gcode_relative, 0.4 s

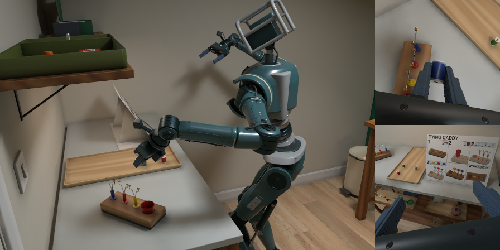R 446 -269 1235, 43 80 -42, 90 -41 16, 110. L 299 636 1033, 66 -9 -74, -13 -99 0, 20. Base. Camera -316 1412 1536, 45 -82 -36, -88 -46 -4

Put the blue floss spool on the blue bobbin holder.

T2 G91 G1 X25.4 Y43.9 Z-22.5 A-0.3 B-2.3 C4.2 S0.0
